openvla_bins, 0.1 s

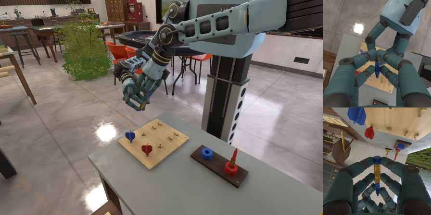R -78 -11 665, 46 73 -50, 78 -6 63, 8, tips 19 -11 131, 19 12 130, -19 13 130, -19 -11 131. L -64 -59 631, -43 69 59, 48 -38 79, 0, tips 19 5 130, 19 -8 131, -19 -11 132, -19 12 131. Base. Camera 487, -2 -85 -53

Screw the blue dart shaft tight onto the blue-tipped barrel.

128 128 128 128 128 128 0 128 128 128 128 128 128 128 128 128 128 128 128 130 128 130 111 156 153 0 128 128 128 128 128 128 128 128 128 128 128 128 128 128 128
